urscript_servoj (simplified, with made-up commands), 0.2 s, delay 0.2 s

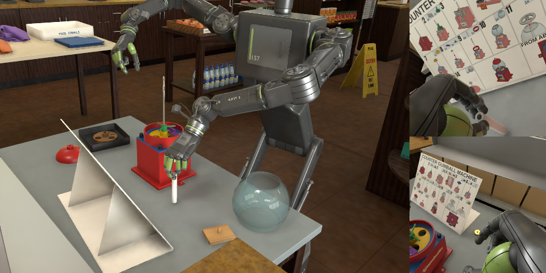R joints 38 112 -50 111 136 -38 -5, 379 -418 338, 1 49 -87, 100 -2 0, 22, tips 15 21 124, 15 73 125, 6 43 74, -10 41 66, -22 39 59. L joints 79 7 -109 78 40 -61 95, 560 -40 117, 5 -5 -100, -100 0 -5, 7, tips 15 -35 124, 24 -56 125, 6 -57 125, -10 -41 57, -22 -41 51. Torso joints 425. Base. Camera 1319 616 722, -73 -53 -43, -60 80 5
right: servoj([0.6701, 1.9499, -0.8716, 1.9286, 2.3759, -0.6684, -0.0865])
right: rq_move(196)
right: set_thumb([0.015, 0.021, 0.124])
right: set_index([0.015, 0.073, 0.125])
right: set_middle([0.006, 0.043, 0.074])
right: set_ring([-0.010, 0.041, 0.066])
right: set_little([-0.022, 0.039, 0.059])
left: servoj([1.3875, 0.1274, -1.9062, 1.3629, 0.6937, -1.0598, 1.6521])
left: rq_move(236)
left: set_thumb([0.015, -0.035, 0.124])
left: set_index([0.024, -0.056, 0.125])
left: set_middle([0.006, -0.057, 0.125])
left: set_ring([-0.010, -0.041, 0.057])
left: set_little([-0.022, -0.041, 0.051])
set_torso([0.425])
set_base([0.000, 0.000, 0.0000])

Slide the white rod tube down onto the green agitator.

right: servoj([0.6718, 1.9541, -0.8635, 1.9277, 2.3781, -0.6772, -0.0822])
right: set_thumb([0.015, 0.021, 0.125])
right: set_little([-0.021, 0.039, 0.059])
left: servoj([1.5320, 0.1382, -1.8461, 1.4948, 0.8240, -1.1707, 1.6020])
left: rq_move(255)
left: set_thumb([0.016, -0.044, 0.121])
left: set_index([0.023, -0.052, 0.124])
left: set_middle([0.006, -0.052, 0.123])
left: set_ring([-0.010, -0.043, 0.056])
left: set_little([-0.021, -0.041, 0.051])
set_torso([0.421])
set_base([0.000, 0.000, -0.0001])
